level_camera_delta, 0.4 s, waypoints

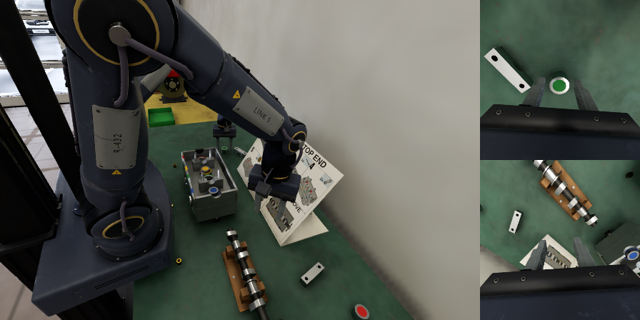R 95 422 378, 0 100 0, -94 0 35, 46. L -49 598 946, 0 100 0, -100 0 -8, 50. Base. Camera 629, 3 58 82, 100 -5 0

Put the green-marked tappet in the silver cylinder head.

L500500500499500500469 B500500500
